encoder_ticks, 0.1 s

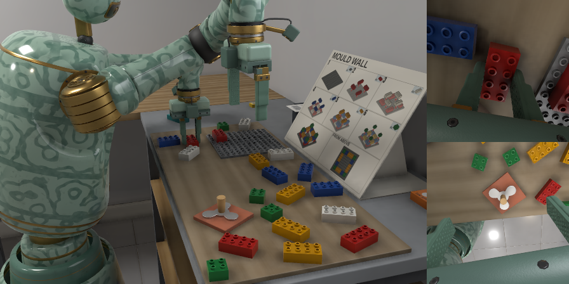R joints 123 -22 64 112 4 147 22, 402 -415 238, 0 0 -100, 0 -100 0, 110. L joints 102 17 -83 117 127 -119 44, 419 19 29, -1 0 -100, 100 -10 -1, 30. Torso joints 159. Base. Camera 63 -1149 459, 32 88 -34, 93 -35 -3
3450,1803,2781,3320,2096,3718,2298,110,3203,2245,1100,3375,3498,691,2545,30,159,0,0,2048

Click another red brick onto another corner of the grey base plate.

3450,1803,2781,3320,2096,3717,2298,110,3209,2245,1100,3376,3504,691,2546,1,159,0,0,2048
